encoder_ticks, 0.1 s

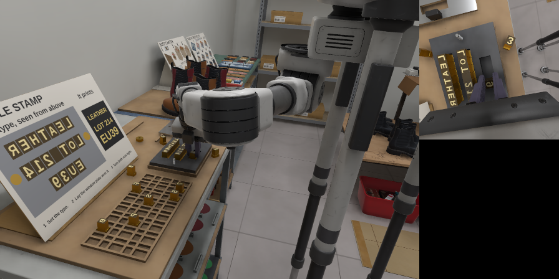R joints -77 95 101 143 88 63 26, 531 -34 51, 1 -31 -95, -100 -2 0, 17. Torso joints 677. Base. Camera 264 805 502, 23 -88 -42, -96 -28 6
1167,3130,3195,3675,3045,2762,2342,17,677,0,0,2048

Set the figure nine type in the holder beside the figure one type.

1167,3129,3194,3676,3045,2762,2342,32,676,0,0,2048
